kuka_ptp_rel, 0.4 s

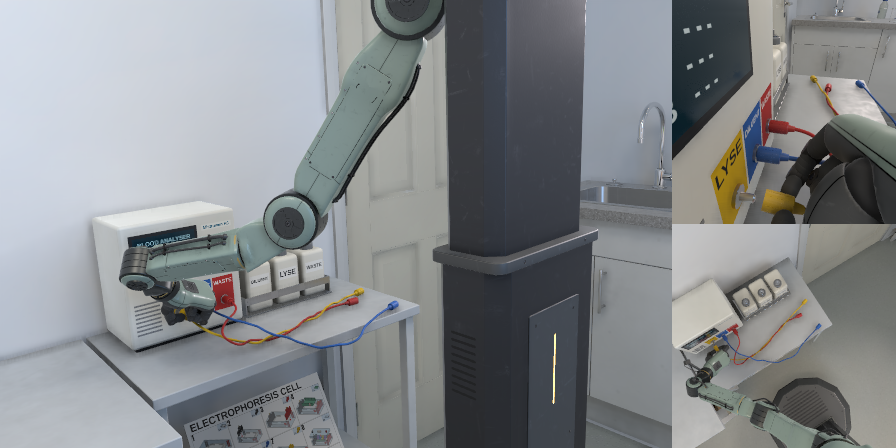R joints -37 27 53 -47 -90 151, 636 190 65, 54 -8 -84, -14 -99 0, 4, tips 22 39 128, 24 70 130, 8 55 73, -14 52 65. Torso joints 776. Base. Camera -609 738 550, 76 -62 -21, -64 -77 -5

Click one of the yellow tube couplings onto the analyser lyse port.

PTP_REL {A1 0.57, A2 0.92, A3 -2.73, A4 -0.11, A5 1.62, A6 0.93}
GRIP(0.0)
SET_middle({middle_x 0.0, middle_y 0.0, middle_z 1.4})
